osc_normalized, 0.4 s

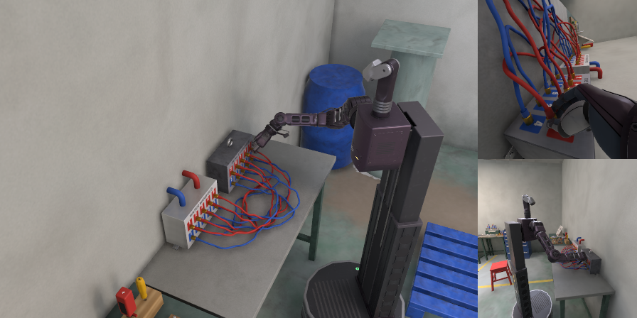R 458 -457 113, 53 -30 -79, 51 86 2, 10, tips 14 29 104, 21 51 106, 5 51 106, -9 36 47, -18 35 43. Base. Camera 683 1366 1508, -6 -78 -62, -99 10 -3

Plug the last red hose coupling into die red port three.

[0.037, -0.064, 0.010, -0.034, -0.047, 0.008, 1.00, -0.007, -0.004, 0.008, -0.001, -0.005, -0.008, 0.000, 0.006, 0.011, 0.000, 0.000, 0.000, 0.000, 0.000, 0.000, -0.001, 0.002, 0.001]
